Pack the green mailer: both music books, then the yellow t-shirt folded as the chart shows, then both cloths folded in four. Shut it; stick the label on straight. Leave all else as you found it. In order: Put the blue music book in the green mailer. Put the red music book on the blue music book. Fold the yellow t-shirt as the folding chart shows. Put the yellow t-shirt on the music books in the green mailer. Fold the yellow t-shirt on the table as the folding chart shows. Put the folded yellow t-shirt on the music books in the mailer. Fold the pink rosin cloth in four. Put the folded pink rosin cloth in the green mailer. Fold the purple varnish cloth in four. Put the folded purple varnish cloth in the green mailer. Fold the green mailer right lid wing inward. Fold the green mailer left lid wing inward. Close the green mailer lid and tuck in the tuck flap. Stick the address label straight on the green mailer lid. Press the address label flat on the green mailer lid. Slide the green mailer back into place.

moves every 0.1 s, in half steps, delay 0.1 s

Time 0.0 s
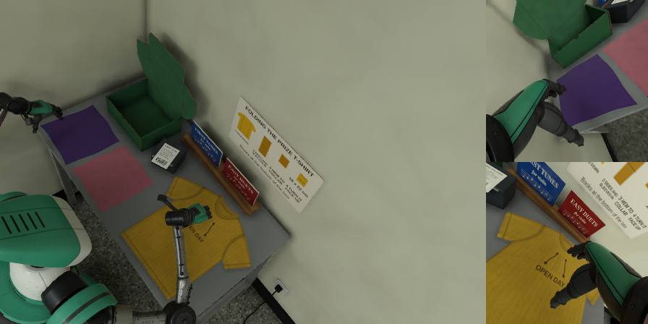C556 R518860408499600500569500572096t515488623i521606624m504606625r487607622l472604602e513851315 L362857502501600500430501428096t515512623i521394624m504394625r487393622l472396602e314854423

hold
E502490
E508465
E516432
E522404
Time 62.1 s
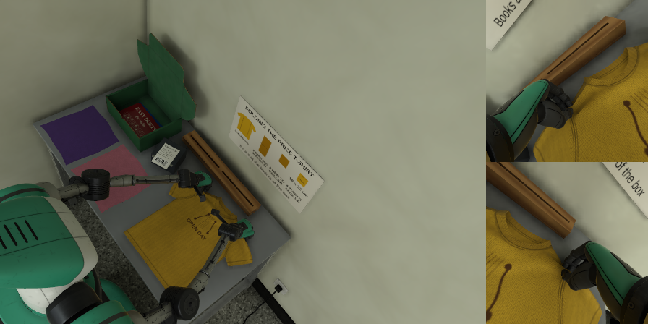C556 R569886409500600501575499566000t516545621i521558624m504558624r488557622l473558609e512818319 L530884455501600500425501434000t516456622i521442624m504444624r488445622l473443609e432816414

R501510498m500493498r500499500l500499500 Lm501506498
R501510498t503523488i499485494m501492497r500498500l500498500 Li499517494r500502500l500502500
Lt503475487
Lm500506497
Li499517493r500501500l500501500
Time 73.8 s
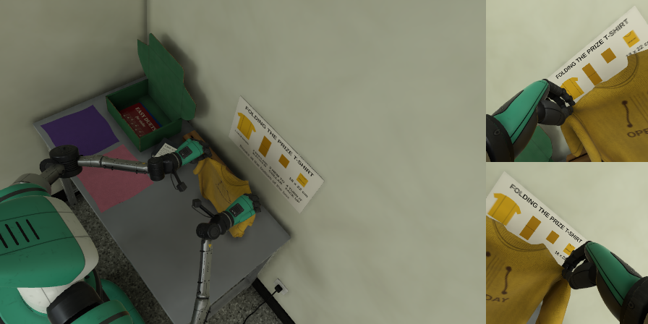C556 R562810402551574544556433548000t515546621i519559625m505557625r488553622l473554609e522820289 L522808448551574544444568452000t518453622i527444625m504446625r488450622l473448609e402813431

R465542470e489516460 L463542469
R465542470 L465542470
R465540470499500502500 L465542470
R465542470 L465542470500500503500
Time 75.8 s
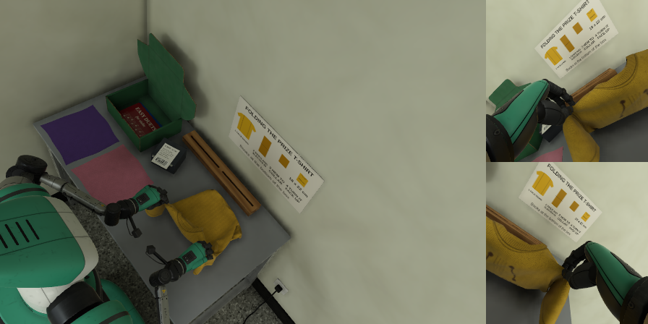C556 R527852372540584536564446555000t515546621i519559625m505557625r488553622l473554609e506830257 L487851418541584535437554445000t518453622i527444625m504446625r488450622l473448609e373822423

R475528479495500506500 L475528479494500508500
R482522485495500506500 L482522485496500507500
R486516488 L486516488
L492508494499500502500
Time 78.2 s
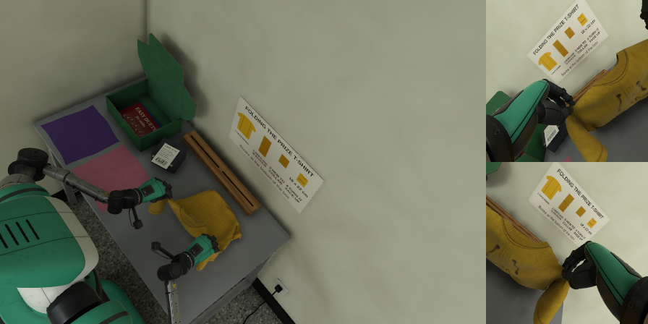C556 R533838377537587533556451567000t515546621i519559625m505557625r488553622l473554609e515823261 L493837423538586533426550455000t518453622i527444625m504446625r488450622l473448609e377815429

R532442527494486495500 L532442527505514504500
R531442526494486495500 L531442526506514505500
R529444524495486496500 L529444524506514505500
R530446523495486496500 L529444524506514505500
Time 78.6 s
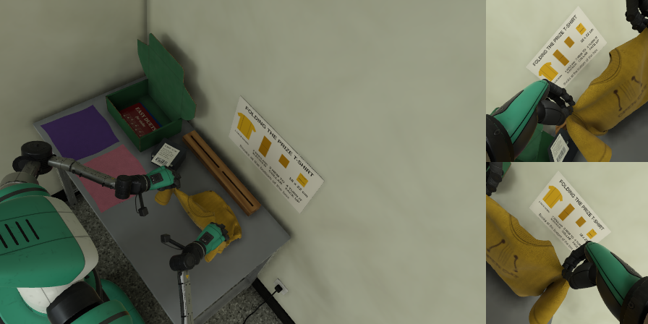C556 R540827383537587533547452574000t515546621i519559625m505557625r488553622l473554609e521819267 L499825429537587533420548464000t518453622i527444625m504446625r488450622l473448609e382810433

R530444523494486495500 L529444524506514505500
R529442524492484494500 L531442526506516505500
R531440526492480494500e529460524 L531440526508520506500
R531438526491478492500e528458523 L531438526509522508500
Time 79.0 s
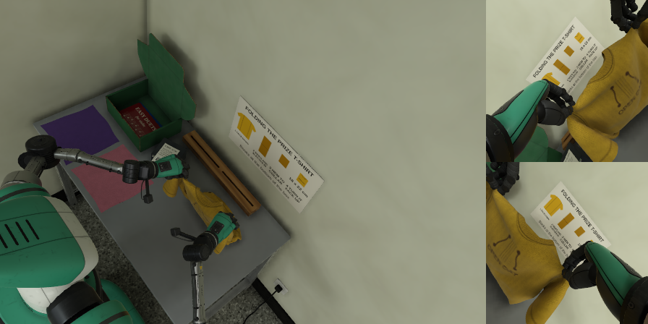C556 R547813389537587532534455583000t515546621i519559625m505557625r488553622l473554609e526812272 L507812434537587533413545479000t518453622i527444625m504446625r488450622l473448609e387804436

R531438526491478492500e524460528 L531438526509522508500
R532436527492478491500e521460531 L532438527510522506500
R532440527492478491500 L532440527510522506500
R531442526491478492500 L531442526509522508500
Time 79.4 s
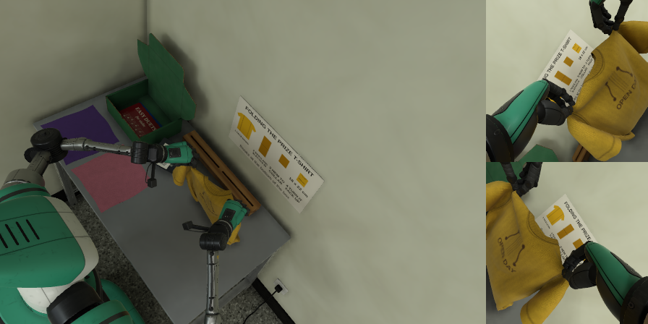C556 R553802394537587532519459589000t515546621i519559625m505557625r488553622l473554609e531803279 L512801439538587533409542494000t518453622i527444625m504446625r488450622l473448609e393798438

R529444524491476492500 L531444526509522508500
R529448524491476492500 L531448526511524509500
R529452524492478491500 L529452524511522509500
R529456524491478489500 L528456523510522506500
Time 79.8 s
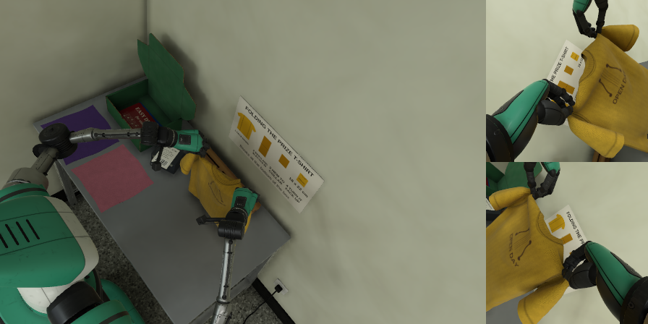C556 R559792400537587533502464593000t516546621i519559625m505557625r488553622l473554609e533796287 L519790445537587533407535512000t518453622i527444625m504446625r488450622l473448609e402791439

R529456524491478489500 L529458524510522506500
R528456526491476489500 L531458526512524507500
R529456527492476488500 L531458526514524509500
R531458526492476488500 L531458526514526509500
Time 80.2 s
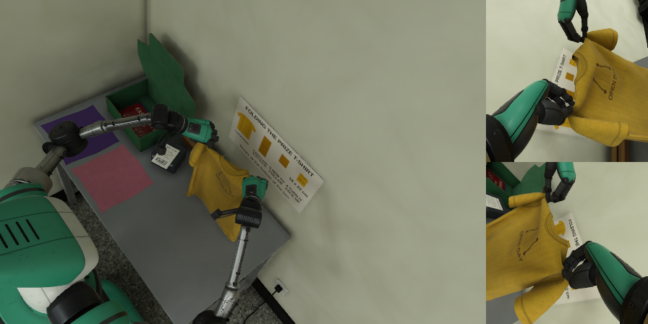C556 R565783405538586533483471594000t516547621i519559625m505557625r488553622l473554609e534788297 L525781450538586534409528530000t518452622i527444626m504446625r488450622l473448609e411785437

R529460524491476489500 L530460523513524506500
R525462523491476489500 L529464522513524506500
R522466521492478488500 L523468519510520506500
R520472517493482489500 L520470517510518506500
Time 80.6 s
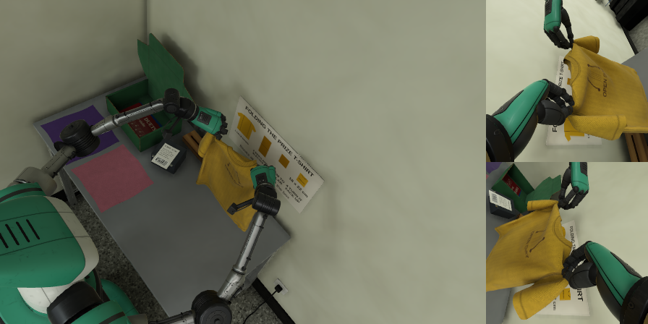C556 R570775411539586534465479591000t516547621i519559625m505556625r488553622l473554609e531779308 L531774454539585534414520547000t518452622i527444626m504446625r488450622l473448609e422777434

R515478513495486493500 L515478513509514505500
R511484509497490495500 L511484509506510502500
L506492505
R502496501
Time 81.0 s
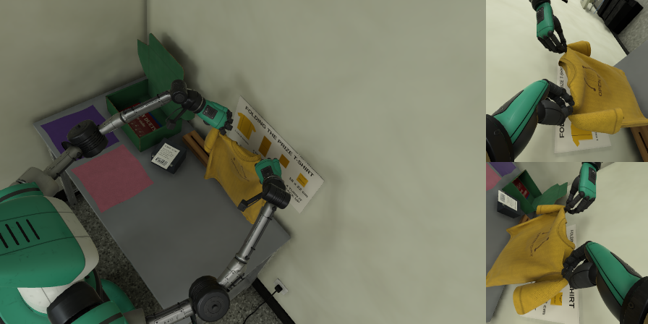C556 R573772413539585535457483589000t516547621i519559625m505556625r488553622l473554609e529774313 L534770457540585535418517555000t518452622i527444626m504446625r488450622l473448609e428772431

hold
L498498499
hold
hold
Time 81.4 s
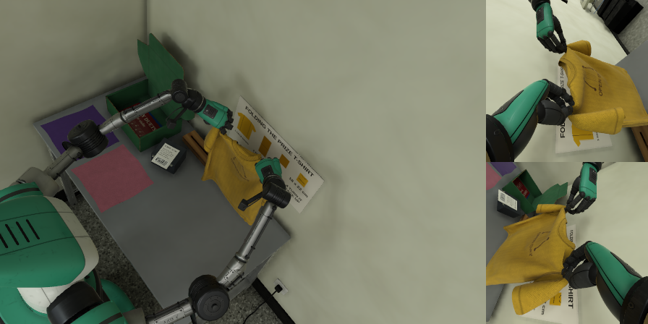C556 R573772413540585535458483589000t516547621i519559625m505556625r488553622l473554609e529774314 L534770457540585535418517554000t518452622i527444626m504446625r488450622l473448609e428772431

R500500497
hold
hold
hold
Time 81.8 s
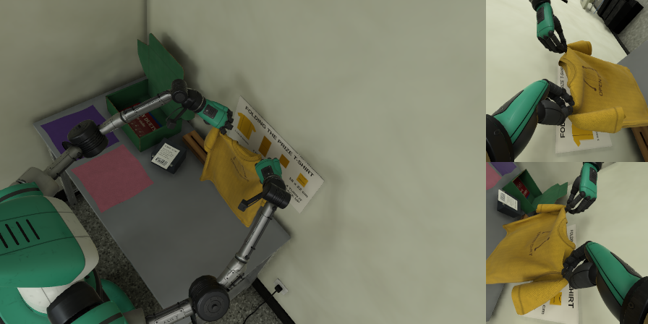C556 R573772413540585535458483589000t516547621i519559625m505556625r488553622l473554609e529774313 L534770457540585535418517554000t518452622i527444626m504446625r488450622l473448609e428772431

hold
hold
hold
hold
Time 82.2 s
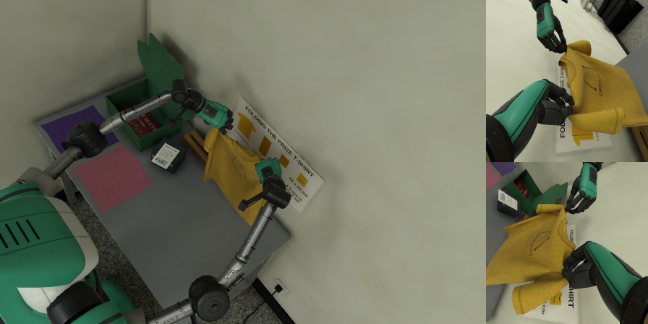C556 R573772413540585535458483589000t516547621i519559625m505556625r488553622l473554609e529774313 L534770457540585535418517554000t518452622i527444626m504446625r488450622l473448609e428773431

hold
hold
hold
hold
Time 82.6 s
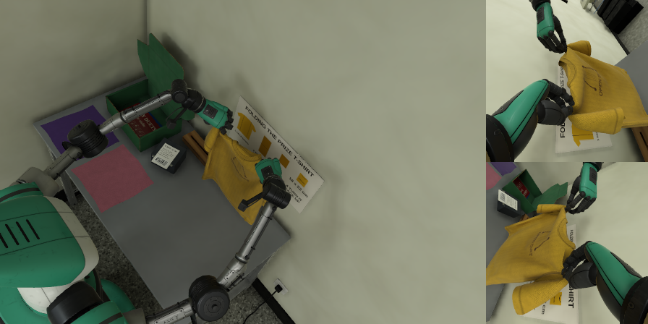C556 R573772413540585535458483589000t516547621i519559625m505556625r488553622l473554609e529774313 L534770457540585535418517554000t518452622i527444626m504446625r488450622l473448609e428773431

hold
hold
hold
hold
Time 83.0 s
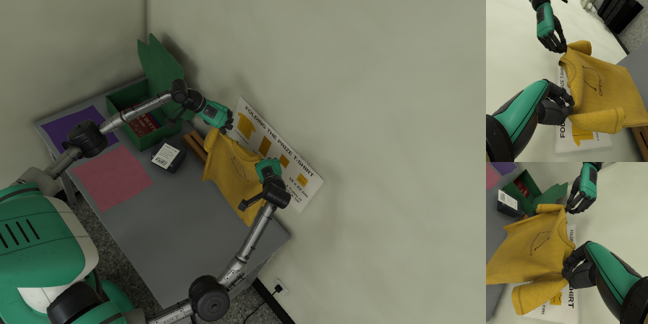C556 R573772413540585535458483589000t516547621i519559625m505556625r488553622l473554609e529774313 L534770457540585535418517554000t518452622i527444626m504446625r488450622l473448609e428773431

hold
hold
hold
hold
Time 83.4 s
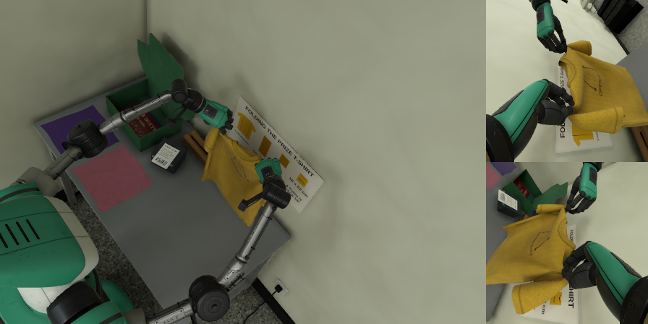C556 R573772413540585535458483589000t516547621i519559625m505556625r488553622l473554609e529774313 L534770457540585535418517554000t518452622i527444626m504446625r488450622l473448609e428773431

hold
hold
hold
hold
R496508505504502498500 L495510506503498497500
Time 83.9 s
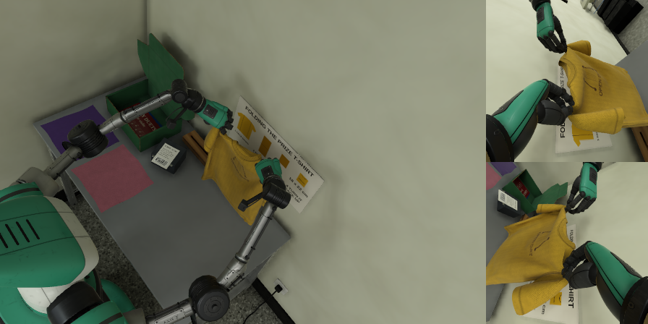C556 R573772413540585535458483589000t516547621i519559625m505556625r488553622l473554609e529774313 L534770457540585535418517554000t518452622i527444626m504446625r488450622l473448609e428773431

R494520513508506496500 L493520515502494491500
R494534526514512496500 L491534529502490486500e461536522
R495544537517514496500 L492544538501486483500
R498554543517514496500 L494556545501484483500
